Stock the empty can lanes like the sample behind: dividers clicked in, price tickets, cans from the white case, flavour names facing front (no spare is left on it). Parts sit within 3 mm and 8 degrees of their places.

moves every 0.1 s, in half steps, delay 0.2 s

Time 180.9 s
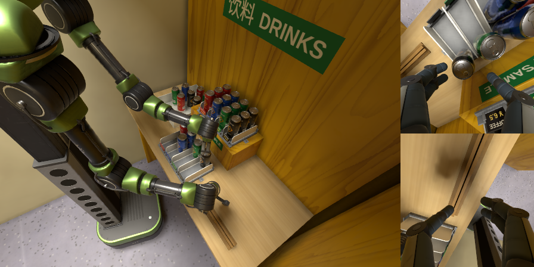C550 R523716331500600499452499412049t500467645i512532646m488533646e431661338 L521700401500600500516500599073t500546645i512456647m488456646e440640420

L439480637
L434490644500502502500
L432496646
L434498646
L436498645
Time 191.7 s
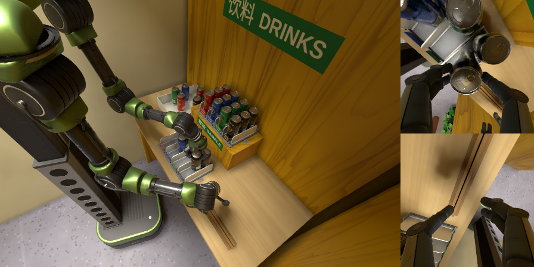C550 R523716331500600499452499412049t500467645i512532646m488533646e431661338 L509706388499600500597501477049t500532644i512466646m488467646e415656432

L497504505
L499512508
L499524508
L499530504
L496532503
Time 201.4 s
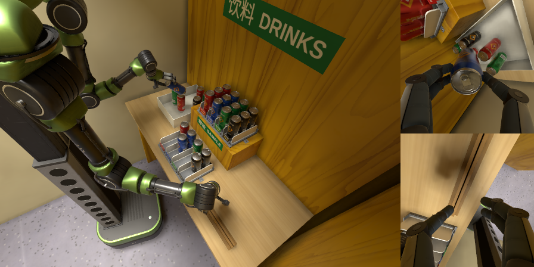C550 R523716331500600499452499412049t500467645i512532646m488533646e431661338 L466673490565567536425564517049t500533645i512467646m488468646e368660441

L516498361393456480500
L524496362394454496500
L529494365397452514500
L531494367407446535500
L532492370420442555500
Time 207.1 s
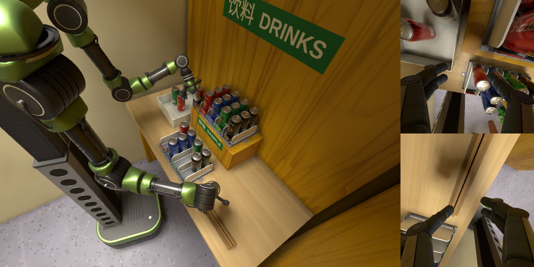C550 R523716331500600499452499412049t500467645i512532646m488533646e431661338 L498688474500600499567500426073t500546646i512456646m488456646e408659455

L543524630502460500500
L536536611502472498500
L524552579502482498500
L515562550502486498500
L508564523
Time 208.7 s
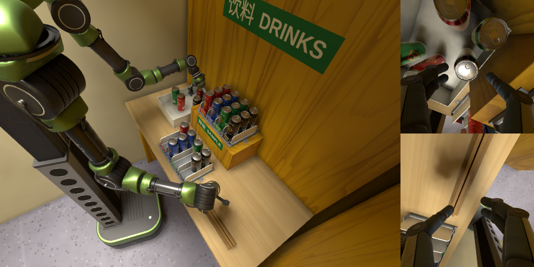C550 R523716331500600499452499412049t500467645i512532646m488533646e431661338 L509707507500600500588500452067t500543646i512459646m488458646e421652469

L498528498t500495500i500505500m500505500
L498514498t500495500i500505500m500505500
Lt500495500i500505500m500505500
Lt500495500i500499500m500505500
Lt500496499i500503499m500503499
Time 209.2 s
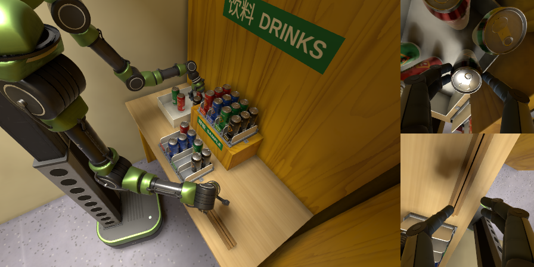C550 R523716331500600499452499412049t500467645i512532646m488533646e431661338 L509715507500600500587500451054t500536646i512465647m488465647e421652469

Lt500488497i500510498m500509498
Lt500481495i500517497m500515497
Lt500480494i500517496m500517496
L498498500t500479494i500518496m500518496
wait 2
L498472500
L498442500
L500400500
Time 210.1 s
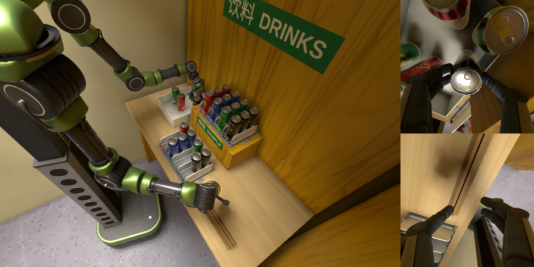C550 R523716331500600499452499412049t500467645i512532646m488533646e431661338 L509716507500600500587500451049t500533645i512467646m488467646e421652469

L498372498
L498352498
L496348499
L496362499
L491384495
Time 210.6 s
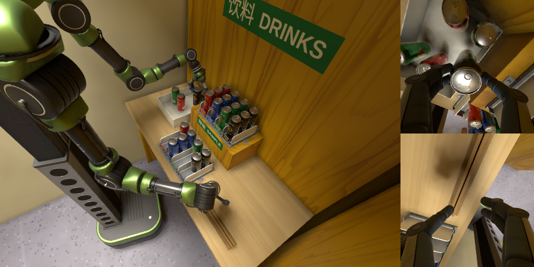C550 R523716331500600499452499412049t500467645i512532646m488533646e431661338 L509693507500600500587500451049t500533645i512467646m488467646e421652470

L474418488
L455444477500502500500
L424470463500504500500
L400484451500506500500
L375494439498508500500
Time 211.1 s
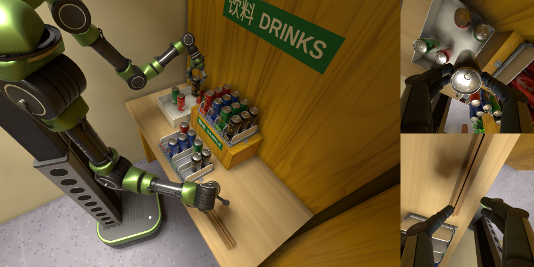C550 R523716331500600499452499412049t500467645i512532646m488533646e431661338 L505673505500600500587500450049t500533645i512467646m488467646e423651471

L362498431498508500500
L359498425498508500500
L366498422500508502500
L391498414500508502500
L421498406500508502500
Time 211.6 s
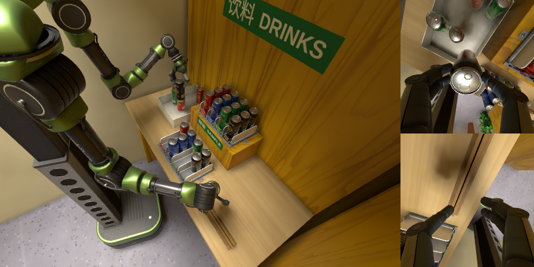C550 R523716331500600499452499412049t500467645i512532646m488533646e431661338 L478672491501600500584499446049t500533645i512467646m488467646e404659460

L461500391498508502500
L493498377498508500500
L520498362498508500500
L537498351498508500500
L546498346500508500500
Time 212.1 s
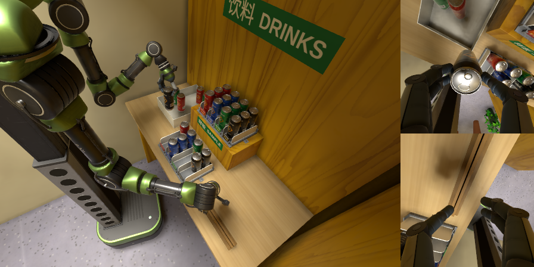C550 R523716331500600499452499412049t500467645i512532646m488533646e431661338 L467672469500600500581500441049t500533645i512467646m488467646e387662448

L551498343500508500500
L553496340498508498500
L553496340498508498500
L551496341498508498500
L551498341498508498500
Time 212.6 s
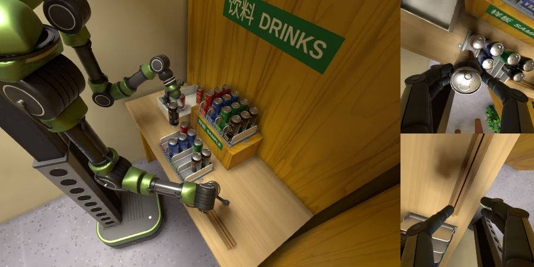C550 R523716331500600499452499412049t500467645i512532646m488533646e431661338 L477673436500600501577501436049t500533645i512467646m488467646e389662447

L551498343498508498500
L551496343498508498500
L551496349498508498500
L546496360498508498500
L539502386498506498500
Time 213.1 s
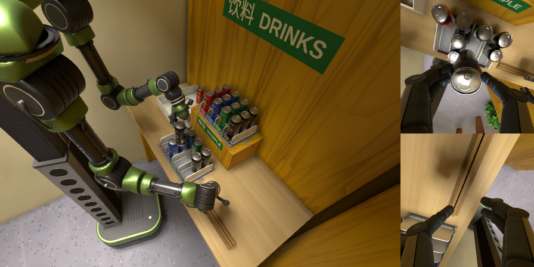C550 R523716331500600499452499412049t500467645i512532646m488533646e431661338 L489673403500600501573500432049t500533645i512467646m488467646e403660441

L529512412498506500500
L519534444
L511560468
L503590485500500498500
L499610496
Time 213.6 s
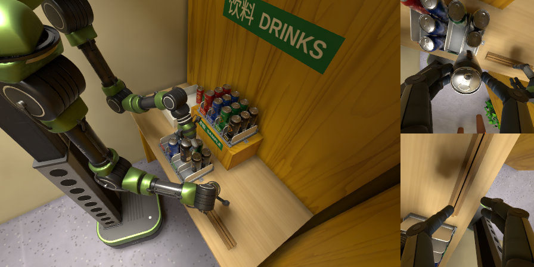C550 R523716331500600499452499412049t500467645i512532646m488533646e431661338 L496677382499600500570501429049t500533645i512467646m488467646e414656432

L498612500
L496604503
L498584502
L496564503
L496538503
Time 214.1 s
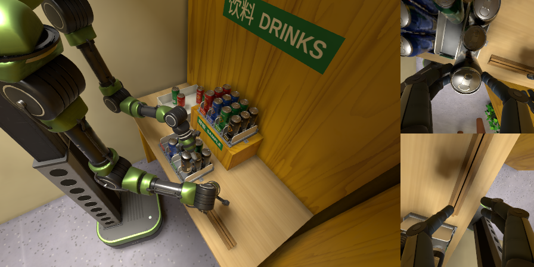C550 R523716331500600499452499412049t500467645i512532646m488533646e431661338 L497699380500600500570500429049t500533645i512467646m488467646e410658434

hold
Lt500481495
hold
hold
hold
hold
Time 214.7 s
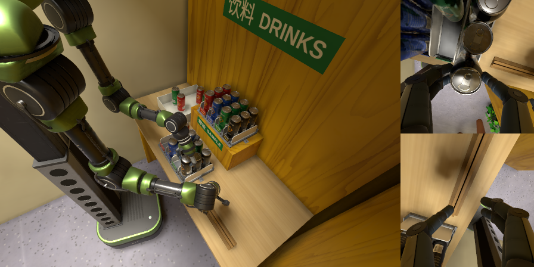C550 R523716331500600499452499412049t500467645i512532646m488533646e431661338 L497706380500600500570500429049t500533645i512467646m488467646e408658434

L498496502
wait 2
L497504505
L497514505
L497526505
L498532502
L498530502
L498526502
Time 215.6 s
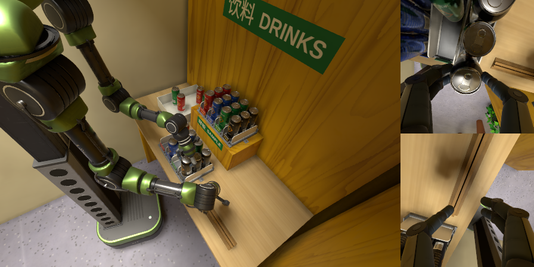C550 R523716331500600499452499412049t500467645i512532646m488533646e431661338 L497709381500600500570500429049t500533645i512467646m488467646e408658435

hold
L496506501
hold
hold
hold
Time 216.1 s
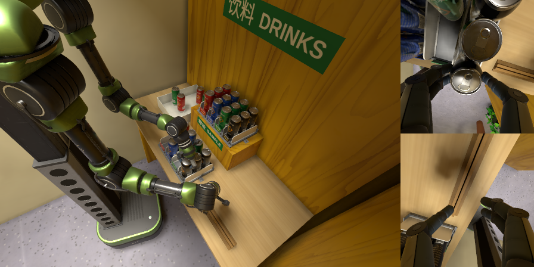C550 R523716331500600499452499412049t500467645i512532646m488533646e431661338 L497714381500600500570500429049t500533645i512467646m488467646e408658435

L496502503t500485497i500514498m500514498
L496504503t500495499i500505499m500505499
L496502503t500501500i500499500m500499500
L496496503t500502500i500498500m500498500
L496476503t500502500i500496500m500496500
L496452503t500503500i500495500m500495500
L497426507t500511500i500491500m500491500
L497414517t500511500
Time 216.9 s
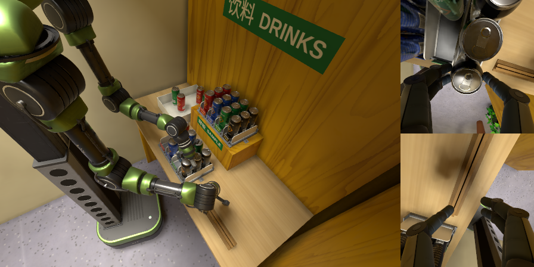C550 R523716331500600499452499412049t500467645i512532646m488533646e431661338 L497713381500600500570500429054t500536645i512465646m488465646e408658435

L495418540t500507500
L491434565500498500500t500501500
L487458598500488500500
L482478627500476502500
L482490649500470502500
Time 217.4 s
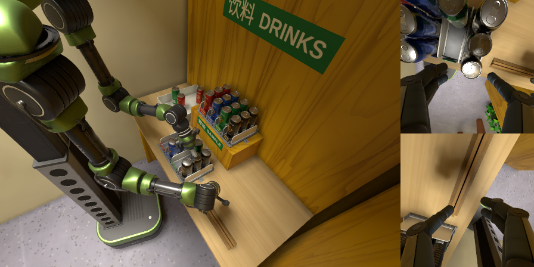C550 R523716331500600499452499412049t500467645i512532646m488533646e431661338 L496697386501600500570499429073t500546645i512456646m488456646e407659436

L479496660500472500500
L480498664500474500500
L478498664502474500500
L480498664502474500500
L480500662502476502500
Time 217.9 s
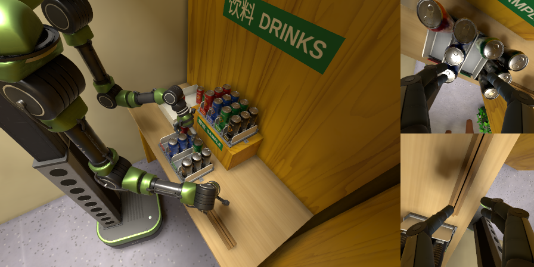C550 R523716331500600499452499412049t500467645i512532646m488533646e431661338 L493694417500600499582499443073t500546645i512456646m488456646e396661445

L480500664502476502500
L480500664502476500500
L481500666502476500500
L480500664502474500500
L480500664502474502500
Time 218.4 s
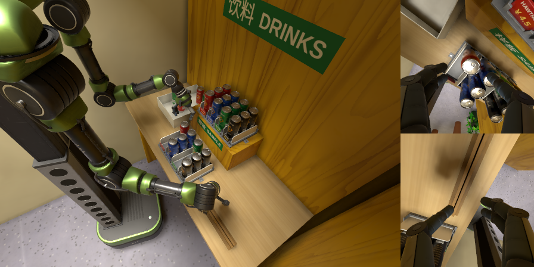C550 R523716331500600499452499412049t500467645i512532646m488533646e431661338 L489694451500600499591500459073t500546645i512456646m488456646e390662448

L480500664502474502500
L482498664502476500500
L482500662502476500500
L482504649502476500500
L484510629502476500500
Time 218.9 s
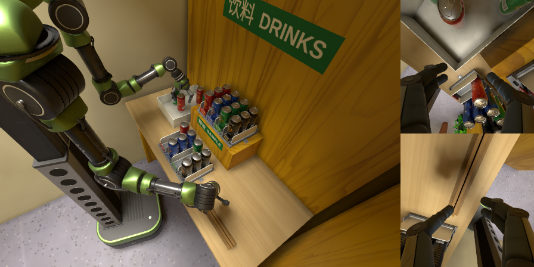C550 R523716331500600499452499412049t500467645i512532646m488533646e431661338 L485695486500600499597500477073t500546645i512456646m488456646e394661452

L486522596
L491534565
L494544536
L497548515
L496534503
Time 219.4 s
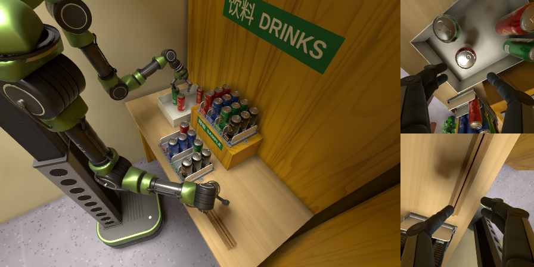C550 R523716331500600499452499412049t500467645i512532646m488533646e431661338 L482698512500600499600500490073t500546645i512456646m488456646e400660459

L498518498
L498504498500500500500
hold
hold
hold
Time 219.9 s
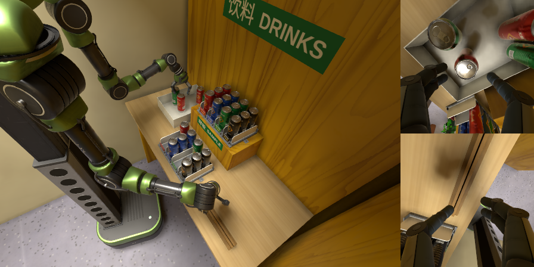C550 R523716331500600499452499412049t500467645i512532646m488533646e431661338 L482704514500600500600500490073t500546645i512456646m488456646e400660459

hold
hold
L500500498
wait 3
L498516498t500495500i500505500m500504500
L497534496500498500500m500505500
L497550496t500495500i500505500m500505500
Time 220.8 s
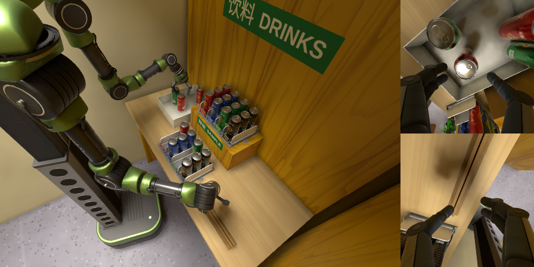C550 R523716331500600499452499412049t500467645i512532646m488533646e431661338 L482705514500600500600500490072t500545645i512456646m488456646e400660459

L498550498t500495500i500505500m500505500
L498540498t500495500i500505500m500505500
L498528500t500495500i500505500m500505500
L498516498t500495500i500505500m500505500
Lt500495500i500500501m500505500
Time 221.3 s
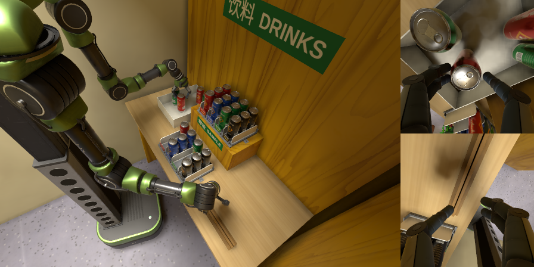C550 R523716331500600499452499412049t500467645i512532646m488533646e431661338 L482714513500600500600500491057t500537645i512463646m488464646e399660459

Lt500499500i500500501m500501500
L498500500t500493499i500507499m500506499
Lt500485497i500514497m500512498
Lt500479495i500518496m500517497
hold
Lt500479494i500518496m500517496
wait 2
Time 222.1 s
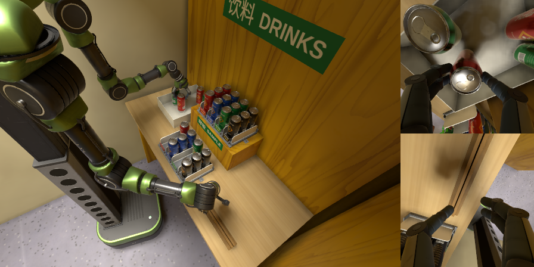C550 R523716331500600499452499412049t500467645i512532646m488533646e431661338 L482716513500600500600500491049t500532645i512466646m488467646e399660458

L498472500
L498444498
L496410490
L492390479
L484392458500502500500
L478408435500504500500
L467434404500510500500
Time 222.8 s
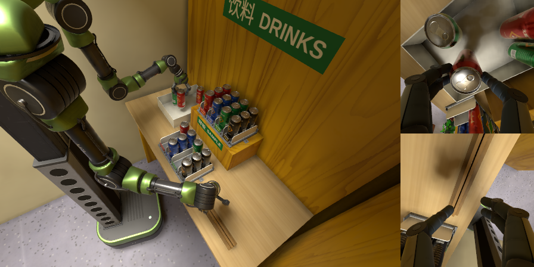C550 R523716332500600499452499412049t500467645i512532646m488533646e431661338 L482704512500600500600500491049t500532645i512466646m488467646e399660458

L461456381500516500500
L457476359500518500500
L459488347500518500500
L464496340498518502500
L475498338498518500500
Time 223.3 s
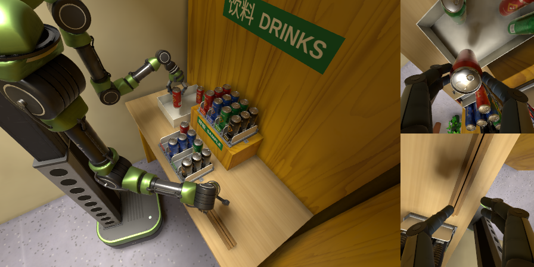C550 R523716331500600499452499412049t500467645i512532646m488533646e431661338 L476690492500600501599500484049t500532645i512466646m488467646e389662449

L494498339498518500500
L509500342498516500500
L525502353498516500500
L532506369498516500500
L531516397498514498500
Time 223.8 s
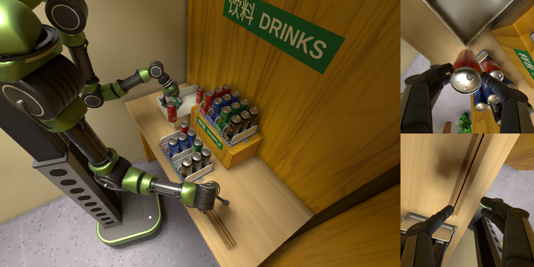C550 R523716331500600499452499412049t500467645i512532646m488533646e431661338 L472690458500600501596501471049t500532645i512466646m488467646e375661445

L525528424498510498500
L513548457
L505562481
L499566496
L498558500
